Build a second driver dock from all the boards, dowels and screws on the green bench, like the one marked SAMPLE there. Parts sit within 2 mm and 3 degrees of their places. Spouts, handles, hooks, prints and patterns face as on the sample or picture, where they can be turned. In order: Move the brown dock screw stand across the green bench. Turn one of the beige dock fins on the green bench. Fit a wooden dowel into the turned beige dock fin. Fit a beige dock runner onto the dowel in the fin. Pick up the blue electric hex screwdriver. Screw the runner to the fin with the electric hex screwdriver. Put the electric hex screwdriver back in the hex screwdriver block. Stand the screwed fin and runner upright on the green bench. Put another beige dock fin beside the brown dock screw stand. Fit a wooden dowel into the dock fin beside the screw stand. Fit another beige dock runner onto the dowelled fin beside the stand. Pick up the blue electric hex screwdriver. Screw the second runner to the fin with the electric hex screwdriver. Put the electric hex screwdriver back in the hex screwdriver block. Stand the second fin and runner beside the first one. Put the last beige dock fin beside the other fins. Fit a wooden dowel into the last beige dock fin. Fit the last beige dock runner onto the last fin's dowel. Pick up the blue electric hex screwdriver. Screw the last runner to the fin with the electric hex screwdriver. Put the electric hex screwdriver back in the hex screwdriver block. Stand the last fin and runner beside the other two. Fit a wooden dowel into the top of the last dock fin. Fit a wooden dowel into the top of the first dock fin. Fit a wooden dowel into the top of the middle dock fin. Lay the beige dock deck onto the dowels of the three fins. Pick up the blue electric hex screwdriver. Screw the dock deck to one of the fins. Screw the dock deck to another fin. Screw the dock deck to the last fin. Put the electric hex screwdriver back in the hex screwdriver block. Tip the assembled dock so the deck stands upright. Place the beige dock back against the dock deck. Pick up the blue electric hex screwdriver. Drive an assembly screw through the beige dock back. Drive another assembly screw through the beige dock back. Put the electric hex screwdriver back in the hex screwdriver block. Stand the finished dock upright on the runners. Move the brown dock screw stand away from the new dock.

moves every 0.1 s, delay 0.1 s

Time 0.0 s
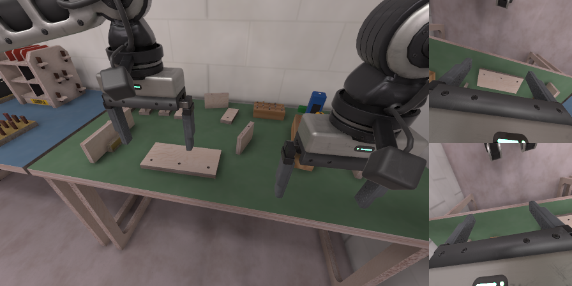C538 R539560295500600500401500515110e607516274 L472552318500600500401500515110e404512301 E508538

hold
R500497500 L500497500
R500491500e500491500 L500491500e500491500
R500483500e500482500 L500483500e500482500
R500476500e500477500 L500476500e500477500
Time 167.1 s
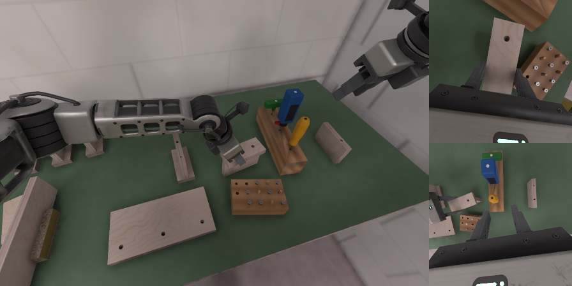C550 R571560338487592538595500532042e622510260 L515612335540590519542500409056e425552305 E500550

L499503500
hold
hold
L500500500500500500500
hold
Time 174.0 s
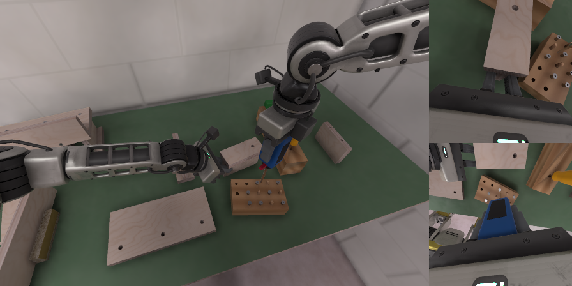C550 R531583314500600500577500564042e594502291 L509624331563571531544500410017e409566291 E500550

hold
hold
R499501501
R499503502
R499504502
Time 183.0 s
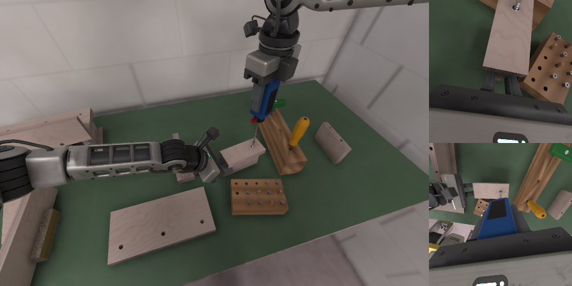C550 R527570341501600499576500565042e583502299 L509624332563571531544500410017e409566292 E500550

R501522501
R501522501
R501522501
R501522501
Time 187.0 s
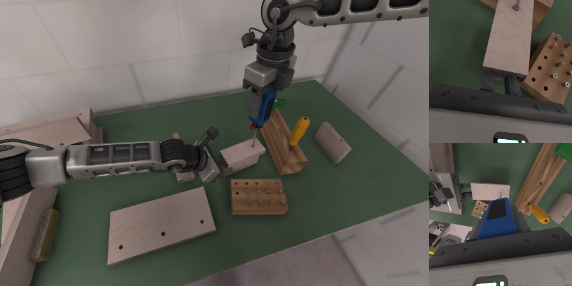C550 R527576341501600499574500567042e583504300 L509624332564571531543500410017e409566292 E500550

R502523501
hold
R501523501
hold
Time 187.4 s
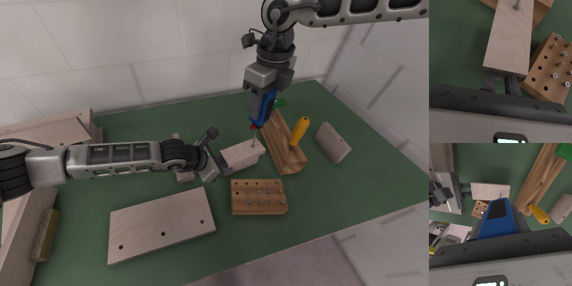C550 R527576341501600499574500567042e583504300 L509624332564571531543500410017e409565292 E500550

hold
R502524501
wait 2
R502521501
R502519501
R502514501
R502508501
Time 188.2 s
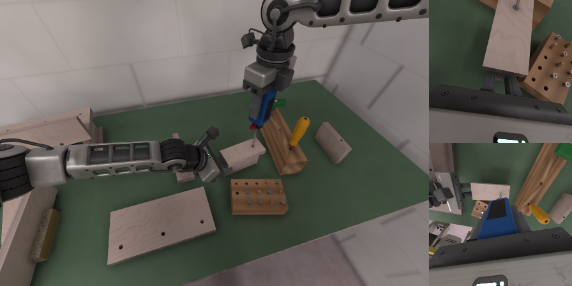C550 R527576341501600499574500567042e583504300 L509624332564571530543500410017e409565292 E500550

R501504501501502501500
R501501501501499501500
R501499501501496501500
R501497501501494500500
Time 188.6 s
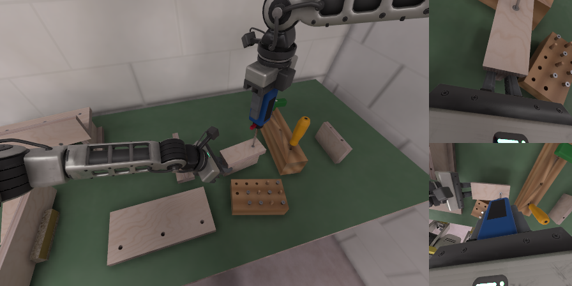C550 R528576341500600499573500569042e584504299 L509624332564571531544500410017e409566291 E500550

R500494501501494500500
R500490501501496500500
R505487503501500500500
R511488506500505500500
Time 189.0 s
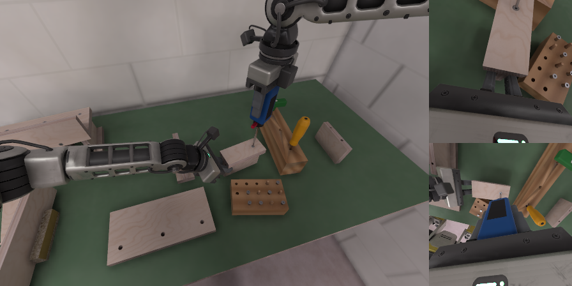C550 R528573341500600500568500573042e585503298 L509624331563571531544500410017e409566291 E500550

R519494512500512500500
R525502516500517500500
R529506518500519500500
R530507519500520500500
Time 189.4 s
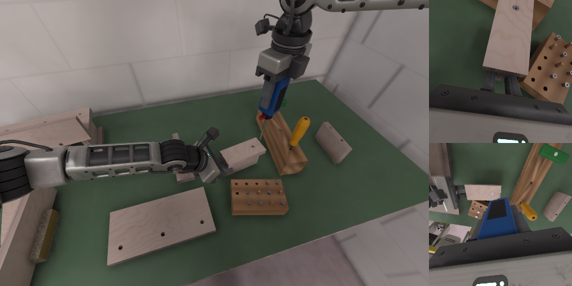C550 R537572346500600500581500559042e588505296 L509624331563571531544500410017e409566291 E500550

R530507519500520500500
R529507519500519500500
R529506518500519500500
R527506517500518500500
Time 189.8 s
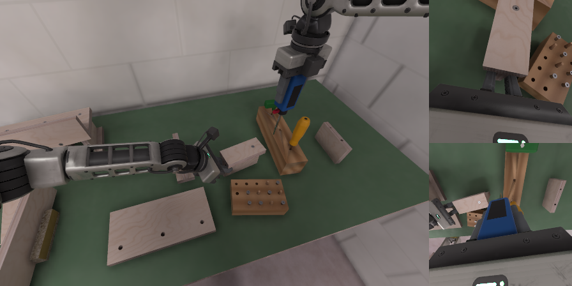C550 R549575355499600500594501534042e590508296 L509624331563571531544500410017e409566291 E500550

R520504513500514499500
R513503508500509499500
R506500504501504500500
hold
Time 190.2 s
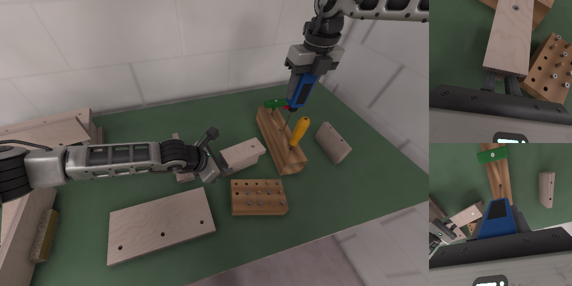C550 R557577359500600500599500516042e591510297 L509624331563571531544500410017e409566291 E500550

R500498500500500500500
hold
R499499499
hold
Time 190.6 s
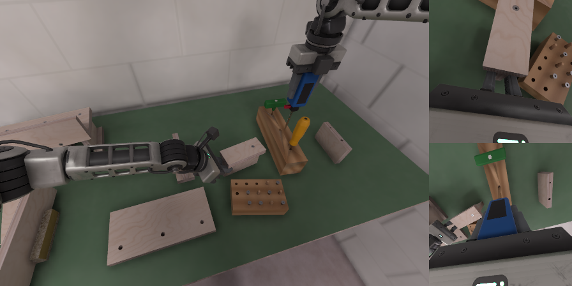C550 R557577360500600500599500516042e591510297 L509624331563571531544500410017e409566291 E500550

hold
R499501504
R499503507
R498507510
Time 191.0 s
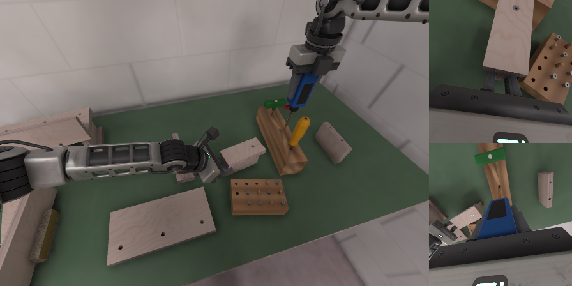C550 R557578361500600500599500516042e589510298 L509624332563571531544500410017e409566291 E500550

R498510511
R498511508501501500500e491505507
R499510504e496503503
R500506501e498501502
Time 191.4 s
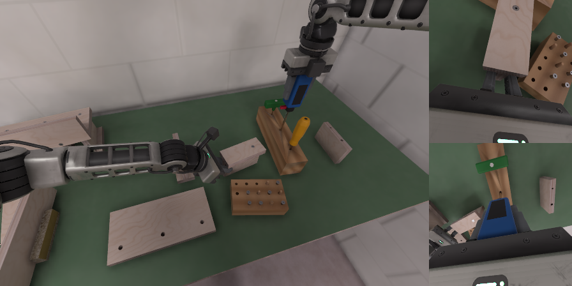C550 R556582364500600500599500515042e586513300 L509624331563571531544500410017e409566291 E500550

R500504500
R500501500
hold
hold
